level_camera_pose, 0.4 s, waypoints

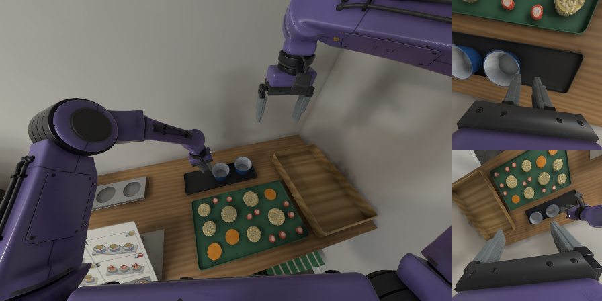R 144 253 345, 0 100 0, -100 0 -4, 94. L -94 611 411, 15 99 4, -96 16 -23, 26. Base. Head -2 49. Camera 1530, 0 76 65, 100 0 0
R536563336500600500400500496094 L476653353515599504404516477026 B500500500 E500500

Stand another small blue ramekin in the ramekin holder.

L481654354518598505405519475026
